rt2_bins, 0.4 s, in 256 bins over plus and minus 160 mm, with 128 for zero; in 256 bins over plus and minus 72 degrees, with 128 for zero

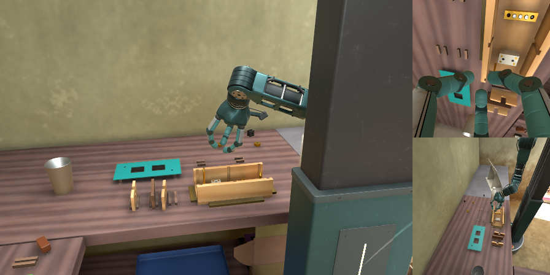R 235 211 139, 20 28 -94, -90 43 -7, 23, tips 0 -20 152, 17 10 151, -17 10 151. Base. Camera -621 358 534, 91 -11 -39, -13 -99 -3

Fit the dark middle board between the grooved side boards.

0 126 148 129 157 147 86 207 128 128 128 128 128 128 128 128 128 128 128 128
